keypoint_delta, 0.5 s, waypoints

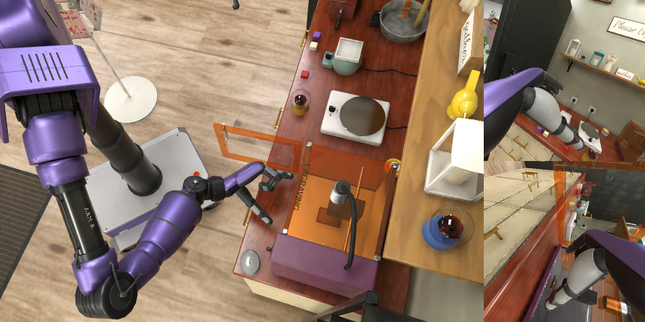R 10 1498 469, 78 50 -38, 44 0 90, 118, tips 26 -17 217, 27 178 219, 11 77 130, -17 71 116, -37 68 104. L -50 1217 1223, 55 36 -75, -83 32 -46, 168, tips 26 18 216, 37 -182 218, 7 -183 219, -22 -184 213, -49 -181 180. Camera 2464, -8 92 38, 100 8 0

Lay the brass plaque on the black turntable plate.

R579511474516500535483500466t500529501i500477500m500500500r500500500l500500500 L500500500
